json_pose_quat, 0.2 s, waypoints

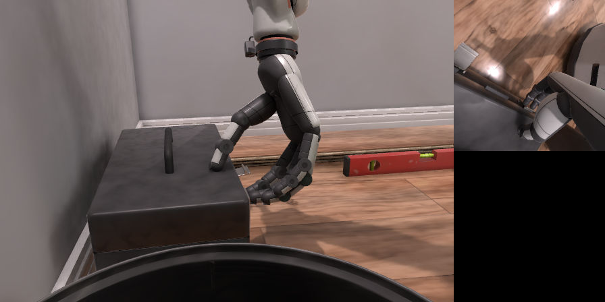R 638 49 163, 25 66 -71, -66 -41 -62, 51, tips 17 20 177, 32 90 180, 4 94 184, -18 106 173, -39 108 155. Camera 292 492 405, 62 -72 -33, -77 -64 -3
{"arm": {"position": [0.638, 0.049, 0.163], "rotation": [0.382, -0.841, 0.383, 0.026], "gripper": 0.051, "thumb": [0.017, 0.020, 0.177], "index": [0.032, 0.090, 0.180], "middle": [0.004, 0.094, 0.184], "ring": [-0.018, 0.106, 0.173], "little": [-0.039, 0.108, 0.155]}}

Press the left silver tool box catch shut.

{"arm": {"position": [0.637, 0.051, 0.157], "rotation": [0.378, -0.840, 0.389, 0.030], "gripper": 0.037, "thumb": [0.025, 0.033, 0.177], "index": [0.032, 0.088, 0.180], "middle": [0.005, 0.087, 0.182], "little": [-0.039, 0.109, 0.155]}}
